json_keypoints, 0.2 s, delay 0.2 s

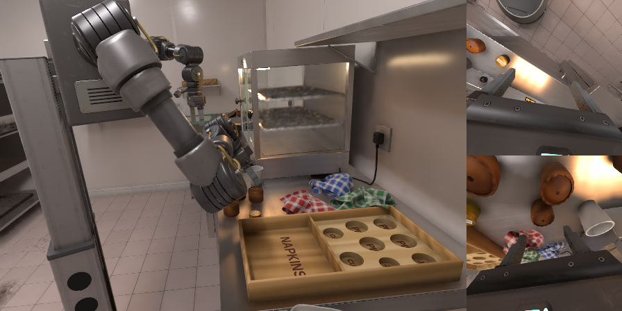R 458 -115 90, 49 -13 -86, 25 97 0, 74. L 416 325 224, 0 0 -100, 0 100 0, 110. Base. Camera 32 -913 456, 39 87 -30, 90 -43 -7
{"right": {"points": [399.9, -100.0, 193.8, 446.4, -161.0, 90.1, 469.9, -69.6, 89.8]}, "left": {"points": [416.5, 324.8, 344.5, 416.4, 389.8, 224.5, 416.5, 259.8, 224.5]}, "base": [0.0, 0.0, 0.000]}

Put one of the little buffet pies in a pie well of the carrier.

{"right": {"points": [400.4, -100.9, 158.6, 446.7, -161.2, 54.5, 470.3, -69.9, 54.8]}, "left": {"points": [416.5, 324.7, 344.5, 416.4, 389.7, 224.5, 416.6, 259.7, 224.5]}, "base": [-0.1, 0.0, 0.000]}
